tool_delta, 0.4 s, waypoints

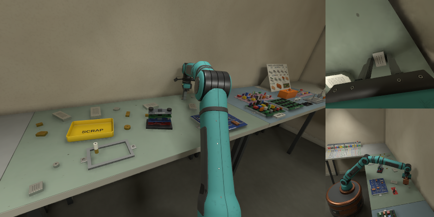R 205 419 1092, 0 100 0, 2 0 100, 41. Base. Camera 436, 4 44 90, 100 -8 0

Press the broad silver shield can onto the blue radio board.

R500499495500500500460 B500500500
